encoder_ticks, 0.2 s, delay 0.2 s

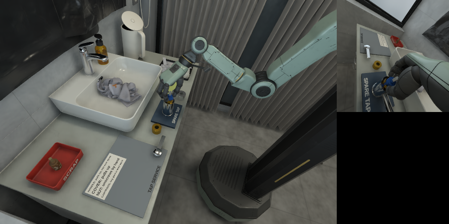R joints -14 14 102 26 -88 -41, 571 232 136, 1 1 -100, 48 88 1, 29, tips 19 30 148, 31 79 150, 7 78 149, -14 52 68. Torso joints 717. Base. Camera 319 791 684, 27 -62 -74, -86 -50 10
1886,2211,3207,2349,1042,1578,29,19,30,148,31,79,150,7,78,149,-14,52,68,717,0,0,2048

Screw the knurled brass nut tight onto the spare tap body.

1878,2231,3251,2342,990,1619,63,19,14,148,31,97,150,8,98,150,-14,49,78,718,0,0,2048
